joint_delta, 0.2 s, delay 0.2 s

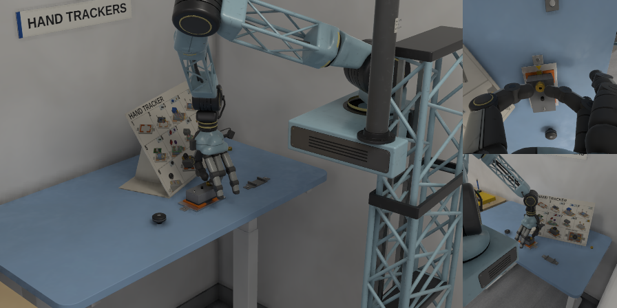R joints -56 66 -50 124 89 45 135, 551 118 908, -1 0 -100, -97 23 1, 17, tips 0 -22 158, 30 101 173, 0 17 161, -30 101 173. Torso joints 693. Base. Camera -759 1564 1791, 60 -71 -38, -77 -64 0

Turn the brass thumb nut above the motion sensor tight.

R506494507501494490119504t500500500i500519487m500504499r500517489 B500500500
